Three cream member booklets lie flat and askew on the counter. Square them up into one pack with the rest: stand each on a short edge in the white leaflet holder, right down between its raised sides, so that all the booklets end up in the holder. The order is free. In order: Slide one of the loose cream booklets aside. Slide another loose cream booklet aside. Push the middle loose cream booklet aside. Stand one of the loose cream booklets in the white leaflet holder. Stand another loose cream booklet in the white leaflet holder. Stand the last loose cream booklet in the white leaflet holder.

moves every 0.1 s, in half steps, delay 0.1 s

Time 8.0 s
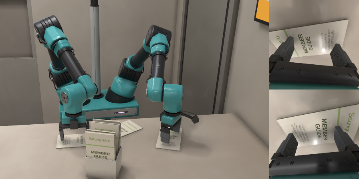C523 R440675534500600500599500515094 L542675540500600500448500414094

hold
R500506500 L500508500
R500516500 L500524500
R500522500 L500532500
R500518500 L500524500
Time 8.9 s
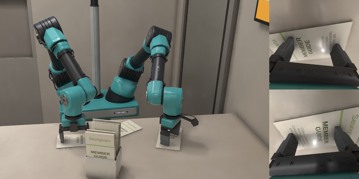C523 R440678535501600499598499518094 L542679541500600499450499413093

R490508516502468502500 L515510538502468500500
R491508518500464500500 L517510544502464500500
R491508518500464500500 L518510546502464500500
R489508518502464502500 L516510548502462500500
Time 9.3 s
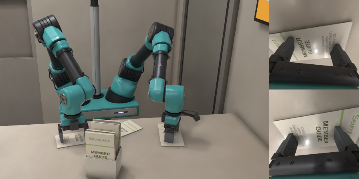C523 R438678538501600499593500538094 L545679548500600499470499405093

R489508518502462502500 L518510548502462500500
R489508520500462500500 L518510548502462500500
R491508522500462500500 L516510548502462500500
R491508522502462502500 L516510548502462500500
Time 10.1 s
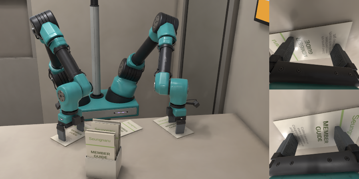C523 R434678546501600499559500581094 L553679567500600499524499403093

R491508520500464502500 L515510550502464500500
R491508522500462500500 L515508550502464500500
R491508522502462500500 L514508548502464500500
R492508524500462502500 L514508548502464500500
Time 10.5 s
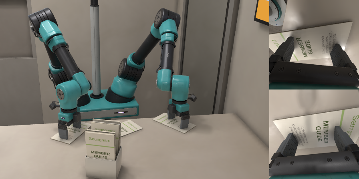C523 R433678550501600499535500594094 L556679577500600499550499413093

R494508523500462502500 L513508542502470500500
R494508523502462500500 L509508531502478500500
R492508524500464500500 L505508517502486500500
R492508526500462502500 L502508510
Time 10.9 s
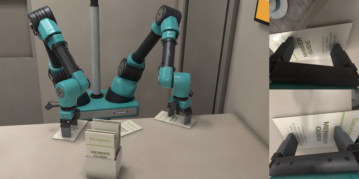C523 R431678555501600499508501600094 L558679586500600499567499426094

R494508523500462502500
R492508524500462500500
R492508524500464500500
R492508526500464502500
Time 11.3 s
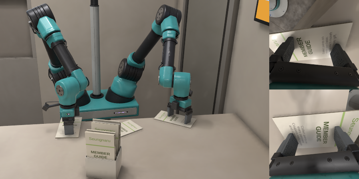C523 R430678560501600499480501598094 L558679587500600499569499428094

R493508521500468500500
R494508515500478500500
R496508511500486502500
hold
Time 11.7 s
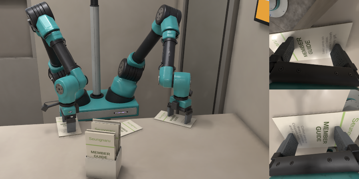C523 R428678564501600499460501592094 L558679587500600499569499428094

hold
hold
R498496500 L494496499
R498480500 L485484494502502500500
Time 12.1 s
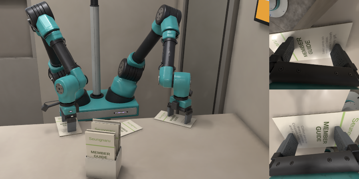C523 R428678564500600500457501590094 L558679587500600500569500428094

R492454503500502500500 L465470486502512500500
R483434509500506500500 L443466477502524500500
R468422516500512500500 L419472467500540502500
R455418524500518500500 L404484459500554502500
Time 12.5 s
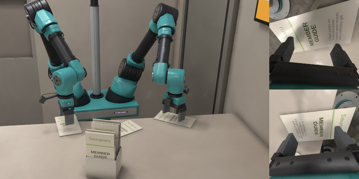C523 R425667566500600499460501592094 L549673583500600501559500419094

R446416529500522500500 L397492456500560500500
R441414532502524502500 L393496455500562500500
R439414533502524502500 L393496455500562502500
R438416531500524500500 L393496455500562502500
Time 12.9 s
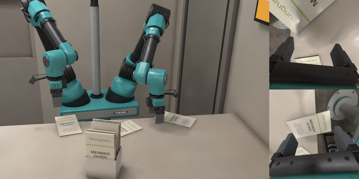C523 R413648573500600500476500597094 L526671573500600501517500402094

R438416531500524500500 L395494455500562502500
R437416533500524502500 L393496455500564502500
R441420532502524502500 L400500458500558502500
R446424527502522500500 L404506459500552500500
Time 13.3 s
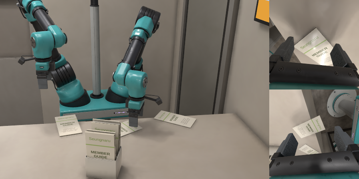C523 R400630580500600500494500600094 L502670563500600501470501405094

R459444521500516500500 L422518469500538500500
R472464513500510502500 L439528476500524502500
R489484506 L465528486500510502500
R496494501500502500500 L480524491
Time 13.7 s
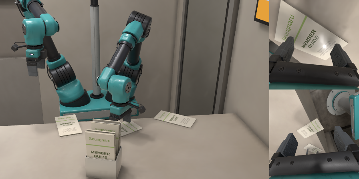C523 R392619584500600500505500600094 L487674557500600501447501415094

L493512497498500500500
hold
hold
hold
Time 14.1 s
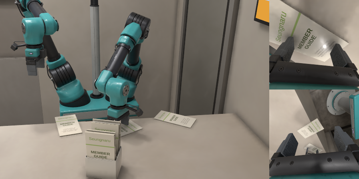C523 R391619584500600500505500600094 L485677556500600501447501415094

L500502500
L500512500
L500520500
L500516500
L500510502
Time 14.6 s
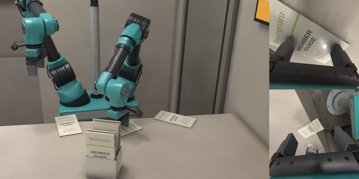C523 R391619584500600500505500600094 L485679556500600501447500415093

L505510507502496500500
L513508514504492499500
L524506524504484499500
L532506535504478499500
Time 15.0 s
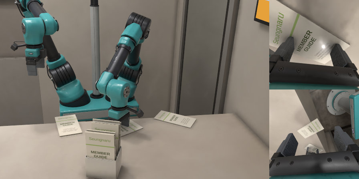C523 R391619584500600500505500600094 L486679558500600500449499414094

L539506540504474499500
L540506542504472499500
L540506544504472499500
L540506544504472499500
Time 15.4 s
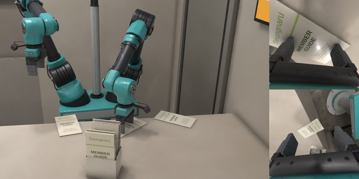C523 R391619584500600500505500600094 L494679565499600500465499406094

L540506542504474499500
L535506539504476499500
L525506530504480499500
L518506521504488499500
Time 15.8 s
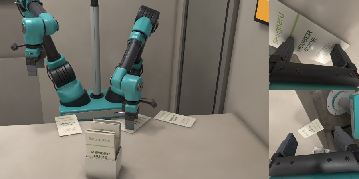C523 R391619584500600500505500600094 L502679574499600499484499401094

L510506511504494499500
hold
hold
hold
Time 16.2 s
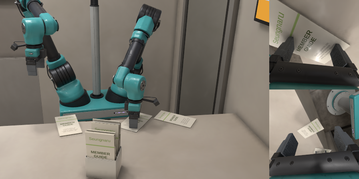C523 R391619584500600500505500600094 L504679576500600499489499401094

R511512502503508508460 L500492502
R523524506507516517460 L503476504
R540542511509526529460 L514454510502502500500
R551554516509536541460 L528438520502504500500
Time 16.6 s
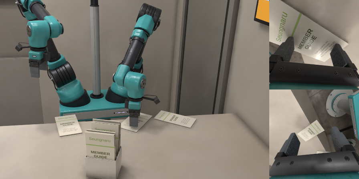C523 R395622585491600504514498599078 L504675577500600501489501401094

R560562516505540552460 L551430536500508500500
R562564516497538555466 L569432549500510500500
R562562516489534557500 L581436559502512500500
R559560512481530558500 L583440561502512500500
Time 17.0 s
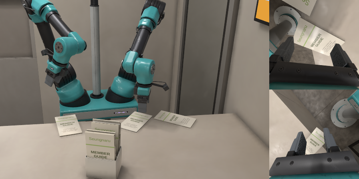C523 R408636589456589513541507591042 L517660585500600501483500401094

R559558512471526558500 L586438565500512500500
R559556510465520555500 L586438563500514500500
R561556510458514554500 L590436564502514500500
R558554508453508548500 L586440563502512500500
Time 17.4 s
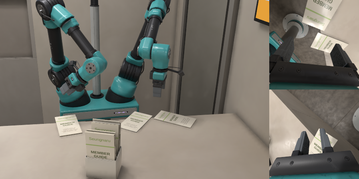C523 R421649591424565506545546576030 L536647599500600501473500404094

R558554508446504543500 L588438564500512500500
R556552507444498540500 L586438563500514500500
R554556505443492536500 L585438561502514500500
R545562503440490530500 L587438560502514500500
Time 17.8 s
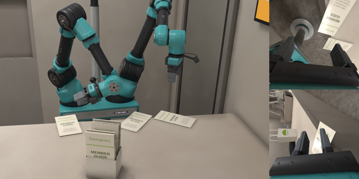C523 R436663593406530484521588544030 L557631615500600501462501408094

R529566501442488526500 L583442559502512500500
R514568500445486523500 L576448556502510500500
R506558499458488515500 L558460541500508500500
R502540500473490509500 L537474526500506498500
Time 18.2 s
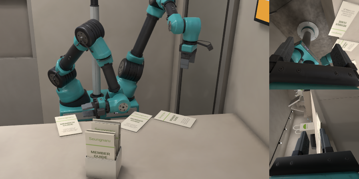C523 R440676593405504468502600507030 L573620627499600501454500411094

R500518500487494504500 L518486513
L507496503
R500500498
hold
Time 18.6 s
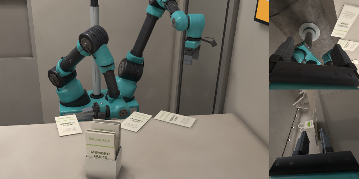C523 R440679593406500466500600500030 L575618629500600501453501412094

hold
hold
R494500499500502500494
R487500496
R481500493
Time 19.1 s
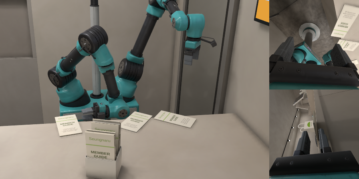C523 R439679592406500466500600500024 L575618629500600501453501412094

R474500490
R468500489
R465500488
R468500489
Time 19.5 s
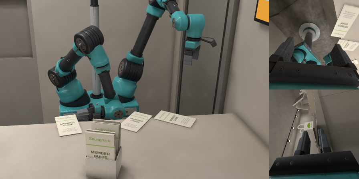C523 R433679590406500466500600500024 L575618629500600501453501412094

R470500489
R478500491
R485500494
hold
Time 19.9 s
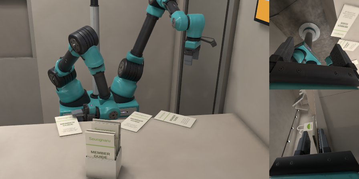C523 R427679588406500466500600500024 L575618629500600501453501412094

hold
hold
R500500500500500500476
hold
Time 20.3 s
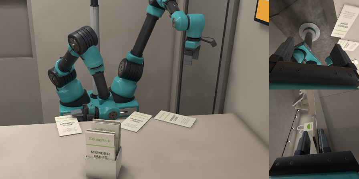C523 R427679588406500466500600500020 L575618629500600501453501412094

hold
hold
hold
hold
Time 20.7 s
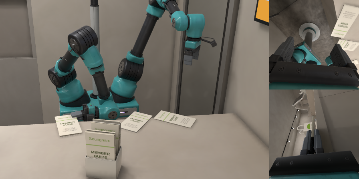C523 R427679588406500466500600500005 L575618629500600501453501412094

R500494500
R500482500
R500462500
R500442500
R500428500498500500500
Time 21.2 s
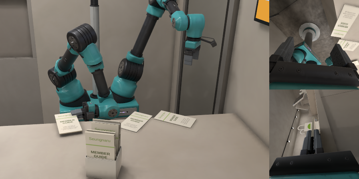C523 R427675588406500466500600501005 L575618629500600501453501412094

R500422500
R500420500498502498500
R500422498497504496500
R499428494496512488500
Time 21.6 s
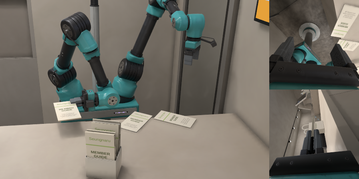C523 R427658588406501467501600500005 L575618629500600501453501412094

R498434490492524477500
R500442486488532465500
R499448484487538458500
R501450482488540453500
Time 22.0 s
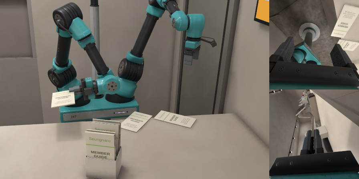C523 R427643586403516482517598493005 L575618629500600501453501412094

R503452479488540453500
R503452479490538453500
R505450479490538451500
R507448479491536449500
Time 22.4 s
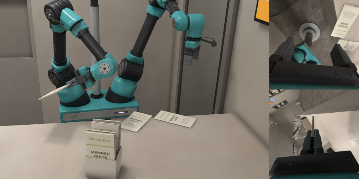C523 R427633582413549507546585476005 L575618629500600501453501412094

R508448476491534449500
R508446474491534447500
R510444474493534446500
R509440472495532444500
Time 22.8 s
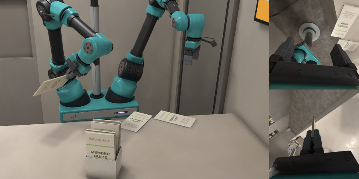C523 R429621577443579523566560456005 L575618629500600501453501412094

R511438472495530444500
R509436468495530444500
R510436466495530444500
R511444456497530446500
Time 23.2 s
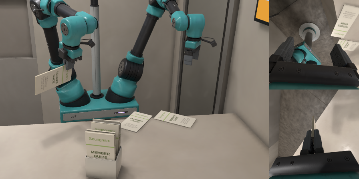C523 R431607571488595528573528437005 L575618629500600501453501412094

R511460443501532447500
R508480430505532446500
R508498414509532446500
R508510401511534445500
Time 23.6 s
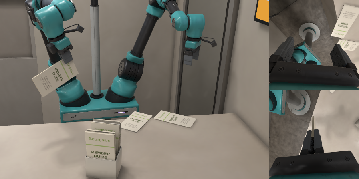C523 R433597556539589525559497419005 L575618629500600501453501412094

R507514395511534445500
R506516393511534445500
R506516391511532445500
R505516388511532445500
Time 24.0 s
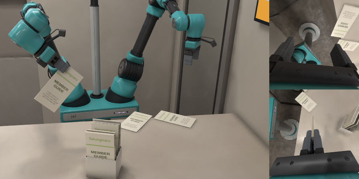C523 R435599536572567519537486408005 L575618629500600501453501412094

R503516386511530445500
R501520384511530443500
R499528387513530443500
R495536395515528445500
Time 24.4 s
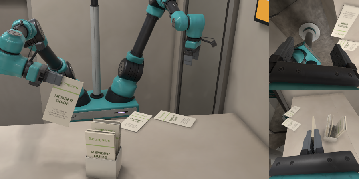C523 R435601512595530504509485402005 L575618629500600501453501412094

R490546402518526448500
R489544423517522457500
R493536446513516469500
R497524470509508482500
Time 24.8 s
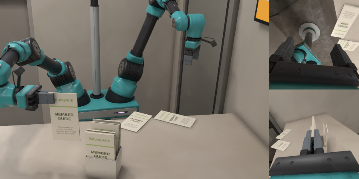C523 R433609491599494487487497401005 L575618629500600501453501412094

hold
hold
R500500502500500500500
hold
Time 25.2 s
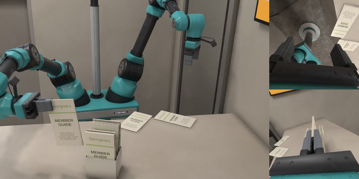C523 R433612487598487483483502401005 L575618629500600501453501412094

R510502498500500500507
R528502497
R552502495
R570502492500502498500
